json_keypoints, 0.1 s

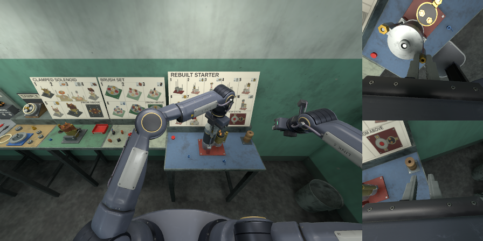R 484 -476 261, 56 -15 -82, -26 -97 0, 21. L 504 -169 220, 0 1 -100, -81 -58 0, 12. Base. Head 0 45. Camera 53 -2 749, 71 0 -71, 0 -100 0
{"right": {"points": [416.9, -457.6, 358.8, 489.2, -455.8, 260.9, 478.5, -495.8, 261.1]}, "left": {"points": [504.0, -169.7, 339.8, 490.8, -177.9, 219.8, 516.9, -159.3, 219.9]}, "base": [0.0, 0.0, 0.000], "head": [0.002, 0.786]}

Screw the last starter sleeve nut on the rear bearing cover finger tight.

{"right": {"points": [417.0, -457.4, 358.8, 489.3, -455.7, 260.8, 478.7, -495.7, 261.1]}, "left": {"points": [504.5, -171.0, 340.0, 494.8, -171.0, 220.0, 514.8, -168.7, 220.1]}, "base": [0.0, 0.1, 0.000]}
